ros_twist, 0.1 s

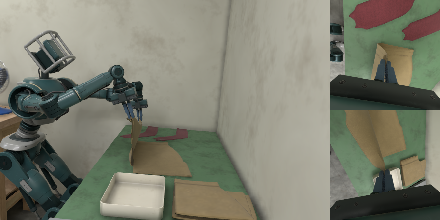R 579 -302 277, 36 0 -93, 93 -1 36, 5. L 571 134 159, 15 -1 -99, 99 0 15, 5. Base. Camera 762 -1479 551, -2 98 -20, 100 4 7

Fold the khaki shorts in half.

right_twist: {linear: {x: 0.045, y: -0.005, z: -0.006}, angular: {x: 0.00, y: 0.00, z: 0.00}}
right_gripper: {position: 0.003}
left_twist: {linear: {x: 0.020, y: -0.003, z: -0.005}, angular: {x: 0.00, y: 0.00, z: 0.00}}
left_gripper: {position: 0.003}
cmd_vel: {linear: {x: 0.000, y: 0.000}, angular: {z: 0.00}}
